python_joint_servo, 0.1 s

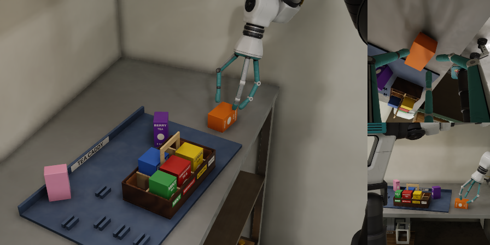R joints 61 113 -119 87 -29 43 -31, 186 -627 67, 27 33 -91, -77 64 0, 57, tips 0 -54 200, 22 12 200, -22 13 200. Torso joints 453. Base. Camera 445 659 869, -7 -83 -55, -100 9 0
arm.servo_j([1.062, 1.978, -2.080, 1.524, -0.509, 0.755, -0.543])
arm.gripper.move(0.057)
arm.move_thumb(0.000, -0.054, 0.200)
arm.move_index(0.022, 0.012, 0.200)
arm.move_middle(-0.022, 0.013, 0.200)
torso.move(0.453)
base.move(0.000, 0.000, 0.000)

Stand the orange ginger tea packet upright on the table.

arm.gripper.move(0.060)
arm.move_thumb(0.000, -0.060, 0.200)
arm.move_index(0.021, 0.012, 0.200)
arm.move_middle(-0.022, 0.012, 0.200)
